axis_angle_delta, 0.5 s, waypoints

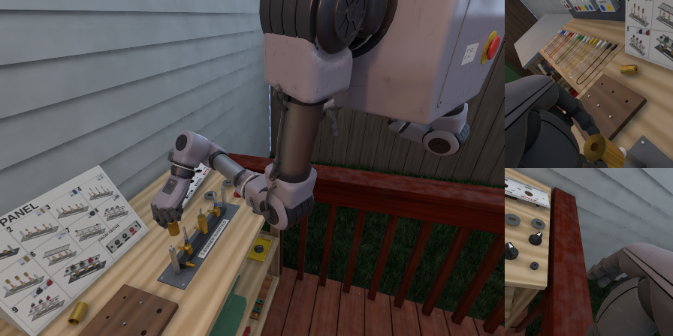R 399 -330 286, 0 0 -100, 100 0 0, 96, tips 15 -12 123, 26 105 124, 5 106 125, -16 106 122, -40 102 103. L 395 347 203, -1 0 -100, 26 -97 0, 15, tips 15 -24 124, 22 -62 126, 5 -45 63, -12 -42 56, -28 -41 51. Base. Camera -200 514 686, 69 -54 -49, -64 -77 -4

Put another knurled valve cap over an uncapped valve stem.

right position: 0.0 0.0 0.0; rotation: 0.87 0.45 0.20 0.1; thumb: 0.0 0.0 0.0
left position: 0.5 -0.2 0.3; rotation: 0.00 -0.07 1.00 4.6; gripper: 0.0; thumb: 0.2 -1.2 -0.3; index: -0.1 1.2 -0.4; middle: 0.0 0.0 0.0; ring: 0.0 0.0 0.1; little: 0.0 0.0 0.0
base: 0.0 0.0 0.0
